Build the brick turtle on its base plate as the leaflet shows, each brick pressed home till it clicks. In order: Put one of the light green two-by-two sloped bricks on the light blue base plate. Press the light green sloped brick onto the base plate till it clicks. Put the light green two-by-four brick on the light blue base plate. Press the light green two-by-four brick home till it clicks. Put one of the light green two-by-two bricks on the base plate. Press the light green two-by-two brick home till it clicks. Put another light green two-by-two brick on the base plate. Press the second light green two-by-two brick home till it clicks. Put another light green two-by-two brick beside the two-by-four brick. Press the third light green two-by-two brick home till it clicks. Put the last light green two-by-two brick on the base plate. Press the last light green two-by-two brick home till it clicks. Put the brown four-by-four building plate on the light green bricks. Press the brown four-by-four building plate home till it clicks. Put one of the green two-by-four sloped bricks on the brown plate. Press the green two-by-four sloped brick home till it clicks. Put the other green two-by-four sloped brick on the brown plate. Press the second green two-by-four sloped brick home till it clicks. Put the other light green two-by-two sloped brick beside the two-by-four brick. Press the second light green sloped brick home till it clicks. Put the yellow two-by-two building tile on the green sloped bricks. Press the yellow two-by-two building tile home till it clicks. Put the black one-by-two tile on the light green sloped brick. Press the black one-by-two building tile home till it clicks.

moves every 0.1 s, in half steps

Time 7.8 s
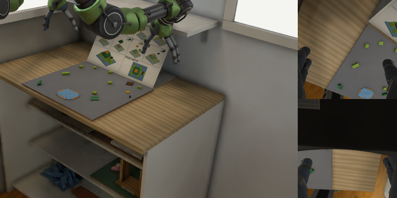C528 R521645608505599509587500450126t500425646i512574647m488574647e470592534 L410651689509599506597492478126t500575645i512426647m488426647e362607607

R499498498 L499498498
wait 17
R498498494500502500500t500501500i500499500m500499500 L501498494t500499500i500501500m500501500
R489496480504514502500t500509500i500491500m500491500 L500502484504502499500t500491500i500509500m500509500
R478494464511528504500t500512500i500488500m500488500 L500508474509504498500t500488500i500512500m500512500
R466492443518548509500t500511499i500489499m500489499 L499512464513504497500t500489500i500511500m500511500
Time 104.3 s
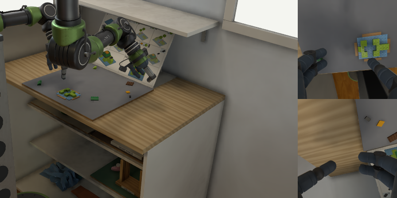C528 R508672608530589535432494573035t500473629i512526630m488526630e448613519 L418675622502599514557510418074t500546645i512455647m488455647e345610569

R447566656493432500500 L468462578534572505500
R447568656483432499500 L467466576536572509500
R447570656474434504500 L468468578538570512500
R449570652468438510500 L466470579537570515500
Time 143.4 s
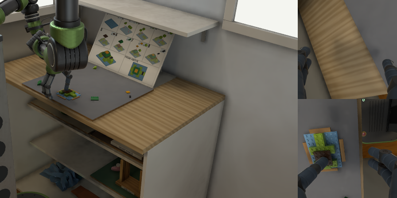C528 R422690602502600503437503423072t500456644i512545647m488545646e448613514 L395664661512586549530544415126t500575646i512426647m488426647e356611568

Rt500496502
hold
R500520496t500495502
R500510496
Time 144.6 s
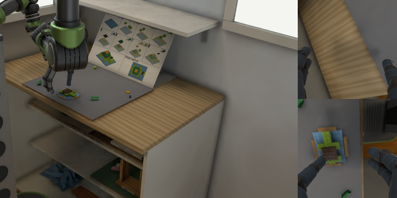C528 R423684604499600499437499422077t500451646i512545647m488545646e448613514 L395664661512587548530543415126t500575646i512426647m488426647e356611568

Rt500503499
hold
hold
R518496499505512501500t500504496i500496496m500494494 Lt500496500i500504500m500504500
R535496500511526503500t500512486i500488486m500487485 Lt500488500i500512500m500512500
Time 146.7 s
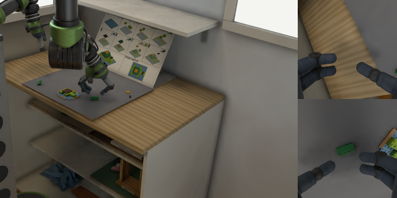C528 R459692606496598517401493513038t500472629i512527631m488527630e447613516 L395664661512587548530543415031t500523627i512475629m488475629e356611568

R499502498
R498514497
R496526498
R496532498500498500500
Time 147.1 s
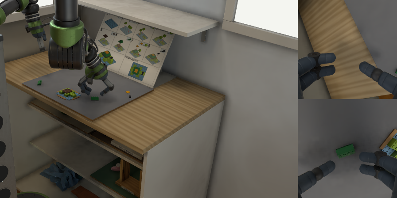C528 R459693606496598517401493513038t500472629i512527631m488527630e447613516 L395664661512587548530543415037t500528629i512473631m488473630e356611568

R498530497
R499520498
hold
hold
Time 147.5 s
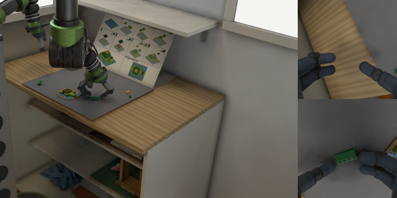C528 R459697606496598517401494513037t500472628i512527631m488527630e447613517 L395664661512587548530543415037t500528630i512473631m488473630e356611568

hold
Rt500499502
hold
Rt500503502i500496500m500496500
Rt500504501i500495500m500495500
Ri500495500m500495500
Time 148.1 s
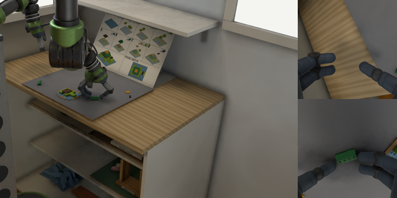C528 R459697606496598517401494513035t500474629i512525631m488525630e447613517 L395664661512587548530543415037t500528630i512473631m488473630e356611568

Rt500504501i500495500m500495500
Rt500504501i500496500
Rt500499501i500499500m500500501
Rt500501500i500498499m500500499
Rt500501499
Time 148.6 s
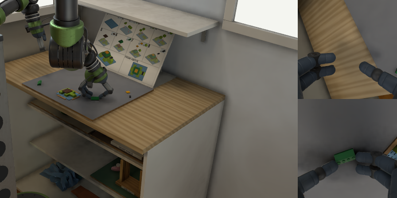C528 R459697606496598517401494512027t500477628i512521631m488520630e447613518 L395664661512587548530543415037t500528630i512473631m488473630e356611568

Rt500503500i500497499m500498499
R498498497
R498488497t500502500
R498480497
R497472499500498500500
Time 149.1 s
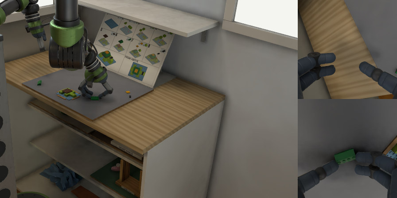C528 R459696606496598517401494512026t500477629i512521631m488519630e447613517 L395664661512587548530543415037t500528630i512473631m488473630e356611568

R482470501500490500500
R464472506502476499500
R441474510501458497500
R426478512501444497500
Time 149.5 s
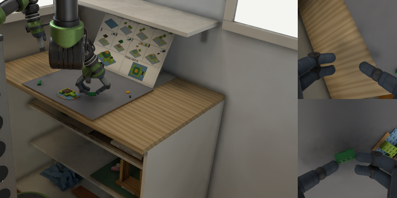C528 R455692607495598517400494503025t500477629i512521631m488518630e447613515 L395664661512587548530543415037t500528630i512473631m488473630e356611568

R416480516502434499500
R412482516500430500500
R411484519500428500500
R413488518498430501500
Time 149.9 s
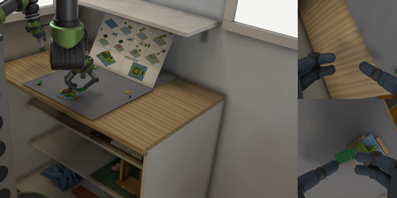C528 R441689610490599514405495468025t500477629i512521631m488518630e447613514 L395664661512587548530543415037t500528630i512473631m488473630e356611568

R420494515499440503500
R433502513499454503500
R453512507499470503500
R474520504
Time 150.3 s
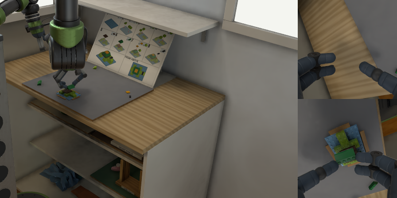C528 R430689612486599509418494443025t500477629i512521631m488518630e447613516 L395664661512587548530543415037t500528630i512473631m488473630e356611568

hold
R496510498
R499504498
hold
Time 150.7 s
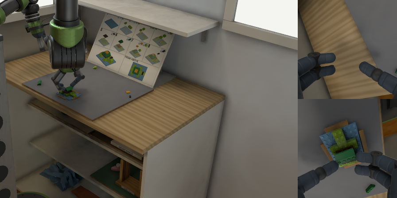C528 R429691612485599509420493440025t500477629i512521631m488518630e447613517 L395664661512587548530543415037t500528630i512473631m488473630e356611568

hold
hold
R499502498500502500500
R497504499500504500500
R496508498
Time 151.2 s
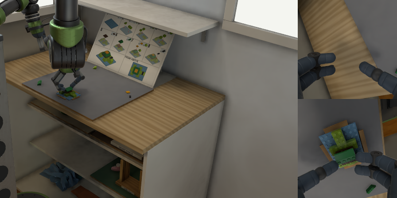C528 R429691612485598509419493441025t500477629i512521631m488518630e446613517 L395664661512587548530543415037t500528630i512473631m488473630e356611568

R497508499
R499508498
hold
hold
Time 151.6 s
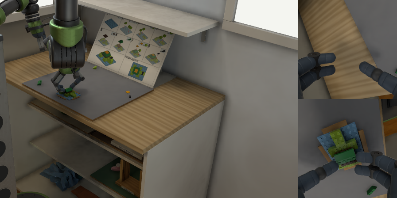C528 R429693612485599509419493442025t500477629i512521631m488518630e446613518 L395664661512587548530543415037t500528630i512473631m488473630e356611568

hold
Rt500501500i500498499
Ri500499500
Rt500499500i500501500m500501500
Rt500498500i500502500m500502500
Rt500496500i500503500m500504500
Rt500495500i500504500m500505500
Ri500505500m500507500
Rm500506501
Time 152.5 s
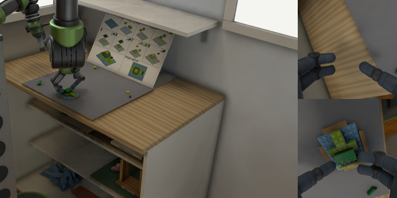C528 R429693612485599509419493442034t500473629i512525631m488523630e446613518 L395664661512587548530543415037t500528630i512473631m488473630e356611568

Rt500498501
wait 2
R499498498m500501500
R499494498
R499486498
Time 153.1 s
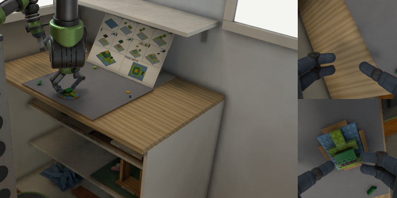C528 R429693612485599509419493442041t500470630i512528631m488528631e446613518 L395664661512587548530543415037t500528630i512473631m488473630e356611568

R499476494500498500500
R494468483500490496500
R487462463499478494500
R474464438497462488500
